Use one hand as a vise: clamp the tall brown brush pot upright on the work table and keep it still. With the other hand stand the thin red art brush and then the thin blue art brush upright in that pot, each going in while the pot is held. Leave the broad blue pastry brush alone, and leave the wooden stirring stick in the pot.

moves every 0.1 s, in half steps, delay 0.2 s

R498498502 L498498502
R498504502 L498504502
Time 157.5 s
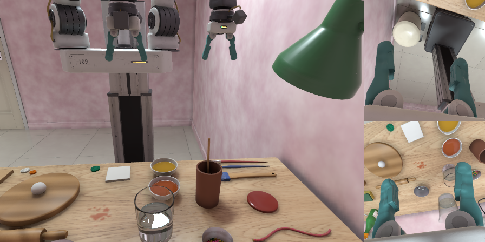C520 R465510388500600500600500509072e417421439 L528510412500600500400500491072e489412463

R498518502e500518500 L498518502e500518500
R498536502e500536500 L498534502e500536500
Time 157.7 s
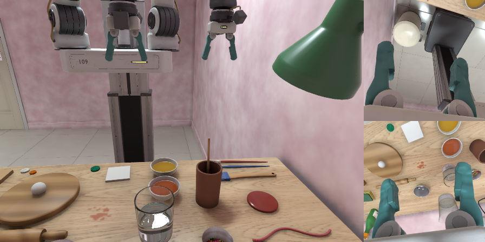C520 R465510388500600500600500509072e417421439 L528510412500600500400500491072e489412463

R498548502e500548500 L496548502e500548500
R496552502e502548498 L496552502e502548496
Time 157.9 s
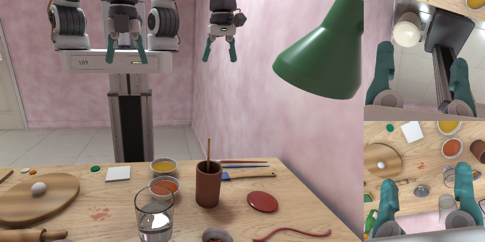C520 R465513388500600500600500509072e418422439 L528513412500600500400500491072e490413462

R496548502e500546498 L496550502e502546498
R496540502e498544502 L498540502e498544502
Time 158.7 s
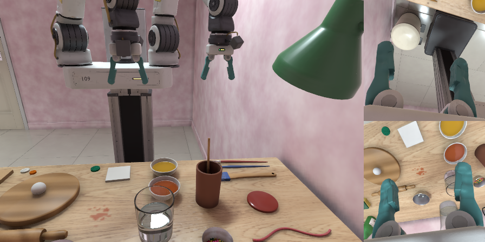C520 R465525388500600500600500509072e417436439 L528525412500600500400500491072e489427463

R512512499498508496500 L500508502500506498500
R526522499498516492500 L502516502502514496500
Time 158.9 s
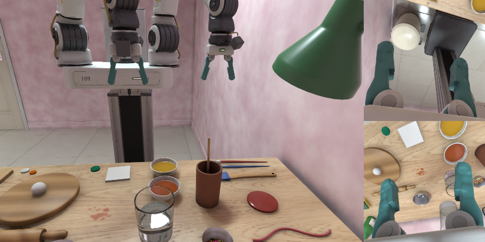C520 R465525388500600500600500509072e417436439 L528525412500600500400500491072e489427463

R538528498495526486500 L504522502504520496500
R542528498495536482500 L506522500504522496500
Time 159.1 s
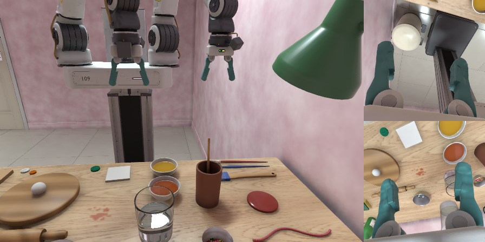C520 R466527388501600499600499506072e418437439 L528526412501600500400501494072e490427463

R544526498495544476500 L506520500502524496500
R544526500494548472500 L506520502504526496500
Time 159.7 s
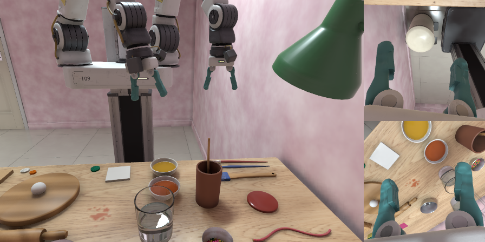C520 R480535387522597490591476465072e422440438 L531533412505600504402504519072e493429457

R538524498496548462500 L506526500504528496500
R536524498498546460500 L506528500504528496494
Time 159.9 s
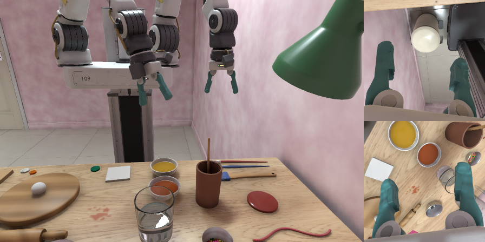C520 R484538386530594484580466451072e423440438 L532536411506600505404505528072e494430455

R532524496498546460500 L506530498504528496500
R530524494500546460500 L506532498502528498483
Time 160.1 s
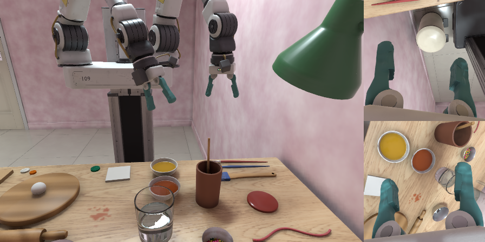C520 R488540386539589478566456440072e424441437 L532539411508600505408505538072e495431453

R528524494500546460500 L506534498504530498500
R528524494502544460500 L508536498504530498489
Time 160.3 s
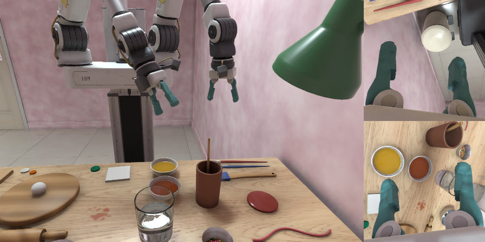C520 R491543385546584471550448431072e424442435 L533542411510599506412506547058e497432451

R528524494504544458500 L506538496504530498500
R526524493504544458500 L506538496502530498490
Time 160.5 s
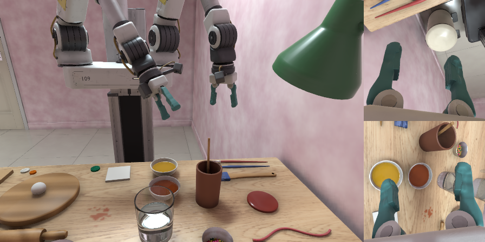C520 R494546385552577463531443424072e423445430 L534546410511599506417505556050e499433448

R524524493506544456500 L506540496502530498500
R522526493506542456500e503564452 L506542496502530498489
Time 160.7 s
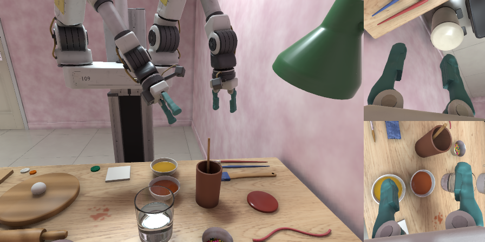C520 R497549384556570457512441420072e422449423 L535550410512599506423505564039e501435446

R522528493508542456500 L506546494504532500500
R520530491510542457500 L506548494504532500500
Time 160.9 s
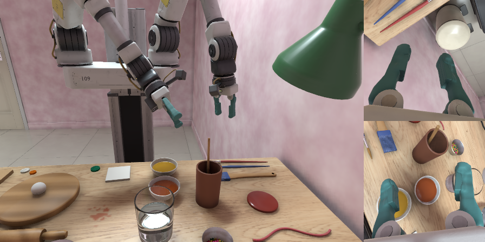C520 R499551383559563449492443418072e421455418 L536554409513599506430505571029e503437443

R518532491512542457500 L506550494502532500500
R517534489512542459500 L506550494502534498500
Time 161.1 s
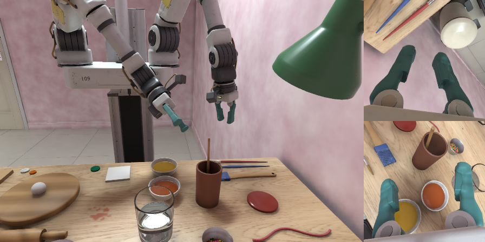C520 R502554382560556443472448419072e422461414 L536559408513599506439503579023e505440440

R515536489514542459500 L506554494502534498500
R513536487516540459500 L506556492502534500497
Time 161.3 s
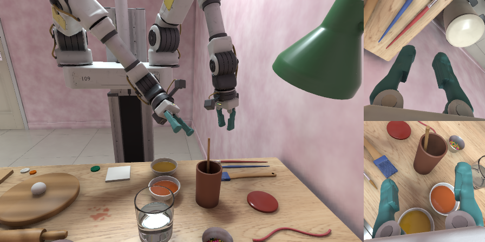C520 R504558381558551437454457423072e423469410 L537565407514599505448503585023e508443436

R511538485518540461500 L506560492502534500497
R511540483518538465500 L506560492502534500500
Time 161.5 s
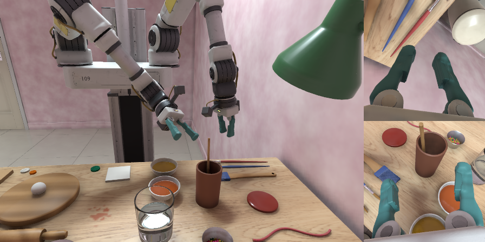C520 R505561379555546431438468429072e425476408 L538570407515599505458502591023e509447433

R509540483516534469500 L504558492500534500500
R509538483515528473500 L504554492500532500500
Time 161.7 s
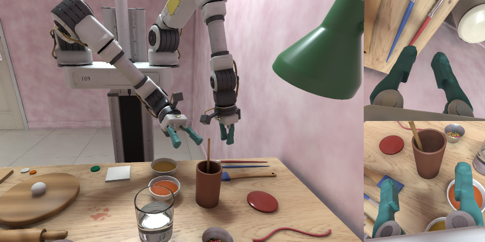C520 R507565377551544426425481436072e426484407 L539577406515599504469501595020e512452430

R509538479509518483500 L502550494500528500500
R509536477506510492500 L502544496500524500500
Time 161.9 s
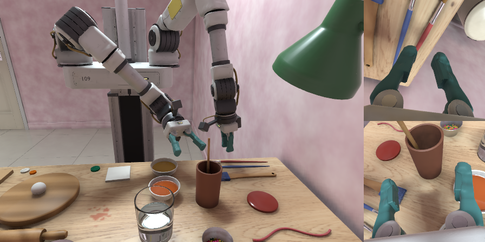C520 R508570375547543423417493445072e427491407 L539583405515599503480500598020e514457427

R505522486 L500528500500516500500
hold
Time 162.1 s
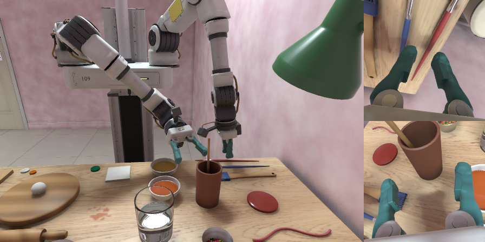C520 R509574373545543422414499450072e429496408 L540588404515599502490500599020e515461424

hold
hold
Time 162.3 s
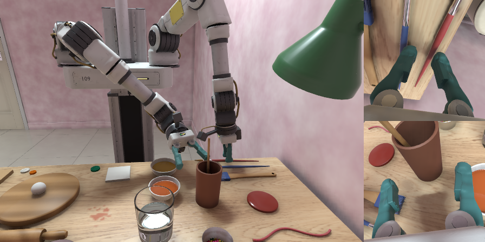C520 R510576372544544422413500451072e429499409 L540591404515599501495500600020e516465423

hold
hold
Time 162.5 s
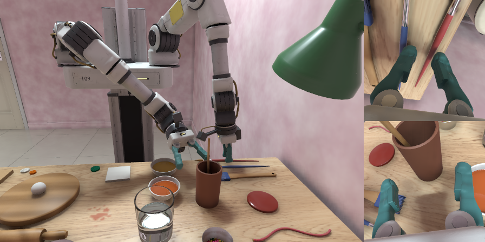C520 R510576372545544422413500450072e429499409 L540590404515599501495500600020e516465423

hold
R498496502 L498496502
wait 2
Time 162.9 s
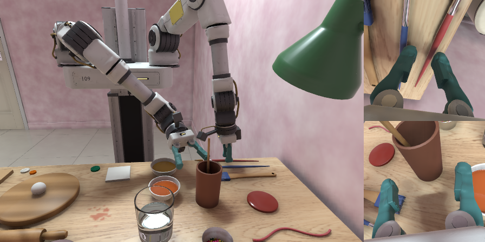C520 R510576372545544422413499450072e429499409 L540590404515599501495500600020e516465423

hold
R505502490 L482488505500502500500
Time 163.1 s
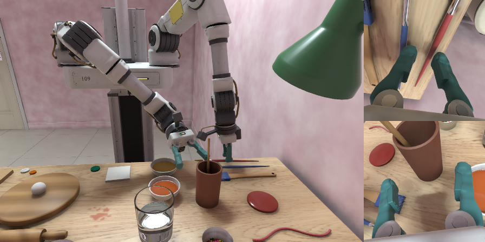C520 R510575372545544422413499450072e429499409 L540590404515599501495500600020e516464423

R513508477 L468482510502502498500
R518514469 L459488510
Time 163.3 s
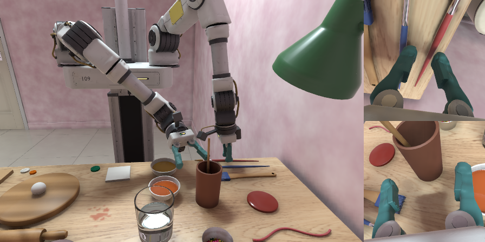C520 R510575372545544422413499450072e429499409 L540590404515599501495500600020e516464423

R520516465 L460500506498498500500
R520518463 L472504504498498502500
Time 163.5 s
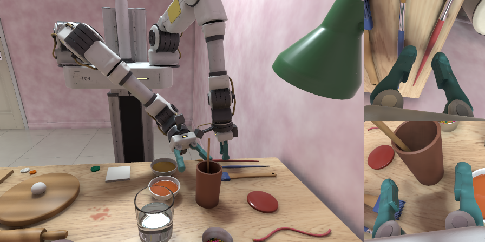C520 R512577369544544422413499450072e430500409 L536588405516599501496499600020e513462422

R520518465 L488502503
R516514471
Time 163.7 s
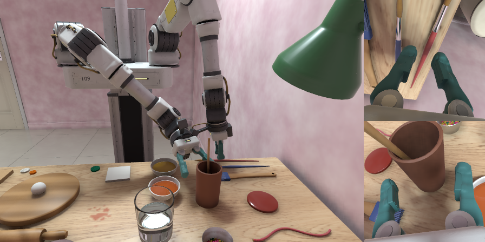C520 R514579365544544422413499450072e432503411 L532589405515599501495500600020e509462420

R513510481
R505504490
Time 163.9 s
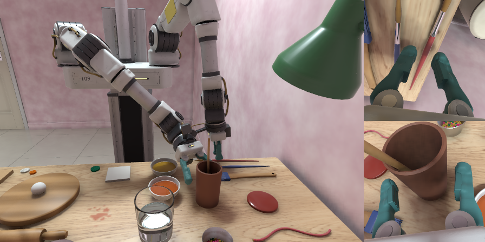C520 R516581361544544422413499450072e433507412 L532589405515599501495500600020e509462420

R500500498500500498500
hold
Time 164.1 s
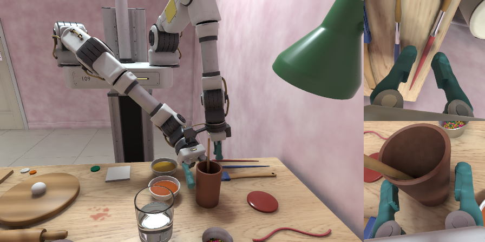C520 R517582359544544422413499450072e435509414 L532589405515599501495500600020e509462420

R498498502500500500460
R498498502500500500460
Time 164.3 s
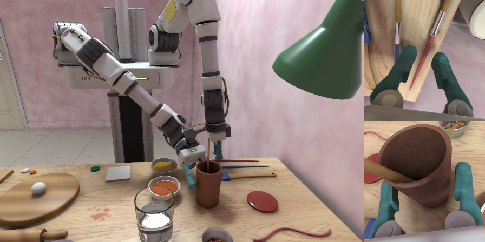C520 R517582359545544422413500450072e435510415 L532589405515599501495500600020e509462420

R498498502500500500460
R498498502500500500460
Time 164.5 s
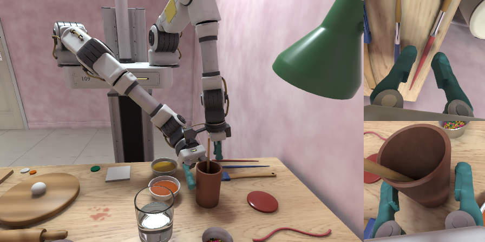C520 R517582359545544422413500450072e435510415 L532589405515599501495500600020e509462420

R498498502500500500490
R498498502500500500490
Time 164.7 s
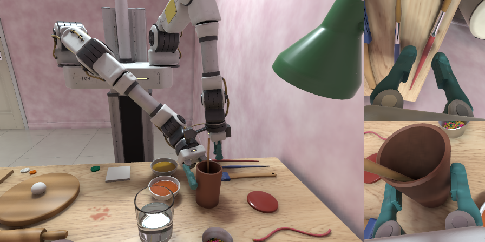C520 R517582359545544422413500450060e435510415 L532589405515599501495500600020e509462420

R498498502500500500490
hold
hold
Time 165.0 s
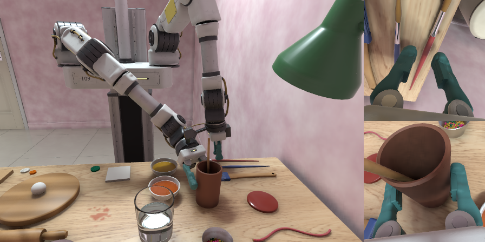C520 R517582359545544422413500450060e435510415 L532589405515599501495500600020e509462420

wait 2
L498500502
L496506502
L496510502
L496510502500502500500
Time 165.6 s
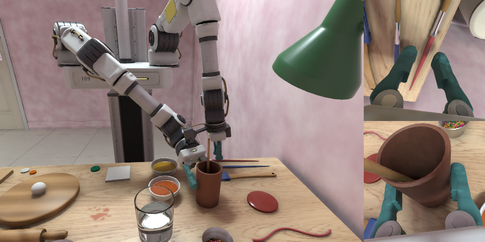C520 R517582359545544422413500450060e435510415 L532589405515599501495500600020e509462420

L496508502
L496510504
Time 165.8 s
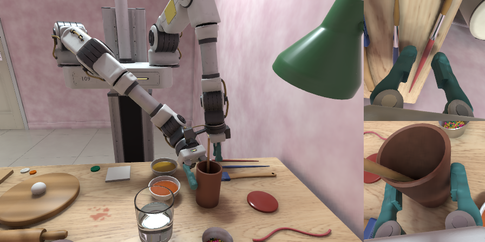C520 R517582359545544422413500450060e435510415 L532591405515599501495500600020e509463419

L496510502
L498510502
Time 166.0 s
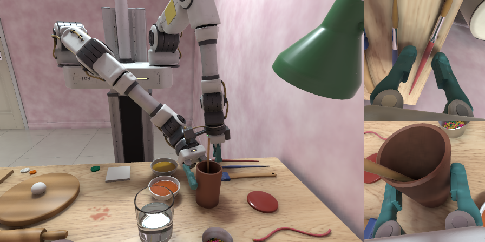C520 R517582359545544422413500450060e435510415 L532592405515599501496500600020e509464419

L498510500
L498512502
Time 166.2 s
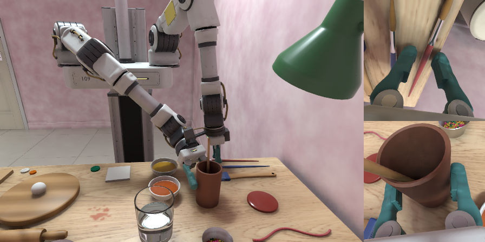C520 R517582359545544422413500450060e435510415 L531593406515599501496500600020e509465418

L498510502
L498498502
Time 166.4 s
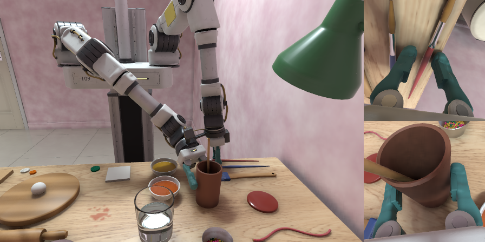C520 R517582359545544422413500450060e435510415 L531594405515599501496500600020e509466418

hold
hold
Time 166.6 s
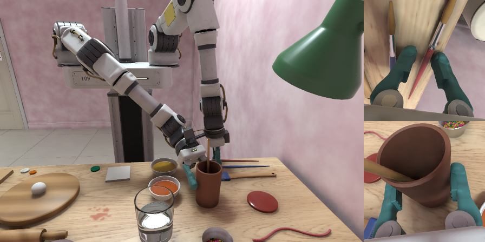C520 R517582359545544422413500450060e435510415 L531594405515599501496500600020e508467417

hold
hold
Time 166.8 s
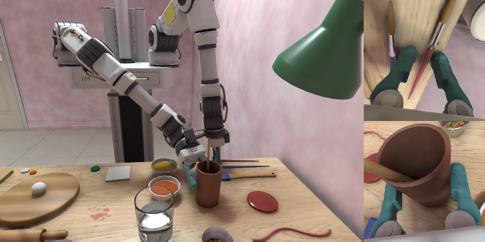C520 R517582359545544422413500450060e435510415 L531594406515599501496500600020e508467417

hold
L498502502
L498504502500500500490
L498506502500500500490
L498506502500500500490
hold
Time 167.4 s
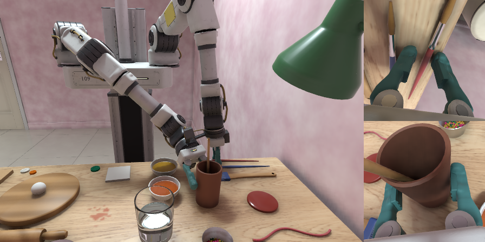C520 R517582359545544422413500450060e435510415 L531594406515599501496500600020e508467417

hold
hold
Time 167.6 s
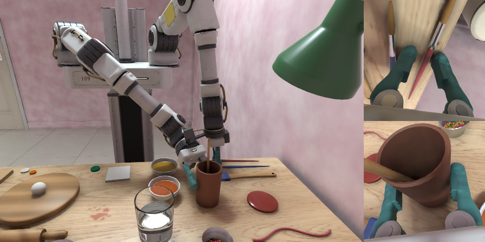C520 R517582359545544422413500450060e435510415 L531594406515599501496500600013e509467417

L500504500500500500495
L500504500500500500495
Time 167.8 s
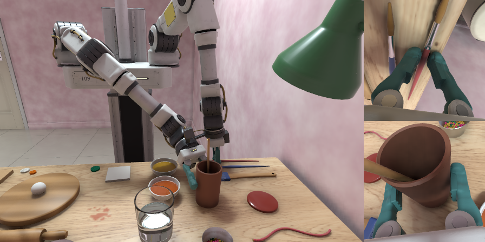C520 R517582359545544422413500450060e435510415 L531595406515599501496500600009e509467417

hold
hold
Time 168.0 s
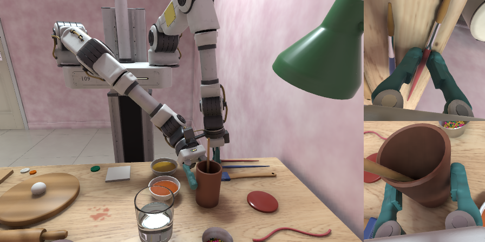C520 R517582359545544422413500450060e435510415 L531595406515599501496500600006e509467417

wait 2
L500488502
L500472502
L500448502
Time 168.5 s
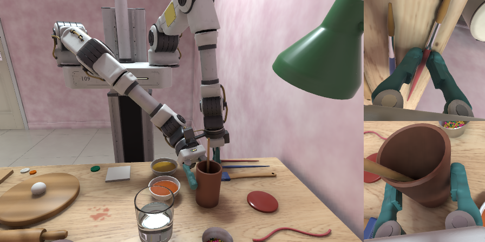C520 R517582359545544422413500450060e435510415 L531595406515599501496500600006e509467417

L498434500
L498430496496494506500
